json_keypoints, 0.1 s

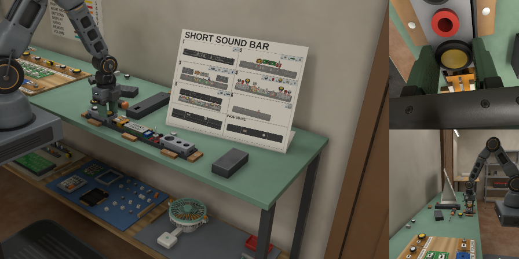R 388 -93 48, 0 -1 -100, 100 2 0, 41. Base. Camera -519 -1153 695, 72 52 -46, 60 -80 4
{"arm": {"points": [387.8, -92.7, 168.0, 357.0, -93.8, 48.0, 418.4, -92.8, 48.0]}, "base": [0.0, 0.0, 0.000]}

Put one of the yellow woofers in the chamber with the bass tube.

{"arm": {"points": [388.4, -92.8, 166.4, 361.8, -93.8, 46.6, 413.7, -92.8, 46.3]}, "base": [0.1, 0.0, 0.000]}
